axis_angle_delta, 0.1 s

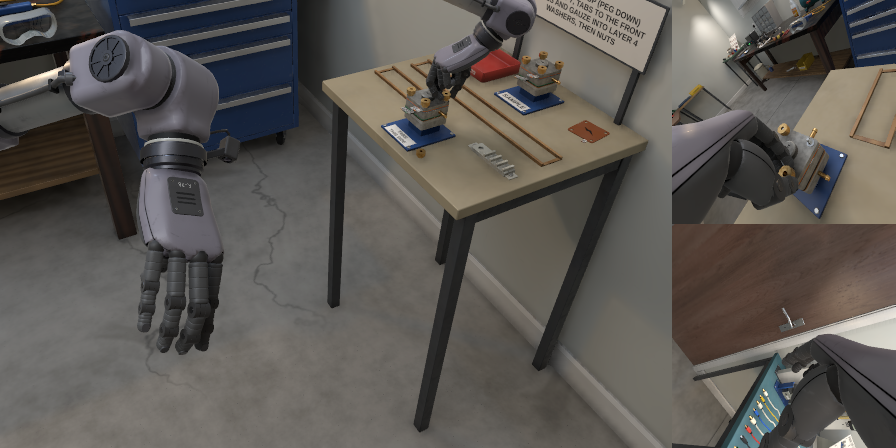R 339 -368 291, -13 -48 -87, 90 -42 10, 96, tips 15 -12 123, 26 105 124, 5 106 125, -16 106 122, -40 102 103. L 292 516 105, 0 1 -100, 86 51 0, 10, tips 16 -35 124, 22 -59 125, 5 -60 125, -12 -42 57, -28 -40 51. Base. Camera 700 -662 797, -37 65 -66, 86 52 3

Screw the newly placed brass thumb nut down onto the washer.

right position: 0.0 0.0 0.0; thumb: 0.0 0.0 0.0
left position: 0.0 -0.1 0.1; rotation: -0.05 -0.02 1.00 4.5; gripper: 1.1; thumb: 0.0 0.1 0.0; index: 0.0 -0.1 0.0; middle: 0.0 -0.1 0.0; ring: 0.0 0.1 0.0; little: 0.0 0.0 0.0
